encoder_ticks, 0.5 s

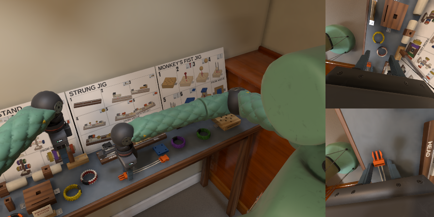R joints 67 28 -83 106 -111 90 -3, 688 14 17, 0 1 -100, 98 -18 0, 41. L joints 83 48 -82 107 -94 94 -42, 761 213 202, 0 0 -100, 98 -18 0, 54. Torso joints 698. Camera 25 376 871, 62 -52 -58, -65 -76 -2
2807,2370,1099,3253,781,3075,2011,41,2991,2590,1118,3263,978,3119,1576,54,698

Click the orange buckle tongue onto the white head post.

2807,2369,1098,3253,781,3075,2011,19,2991,2590,1118,3263,978,3119,1575,54,698
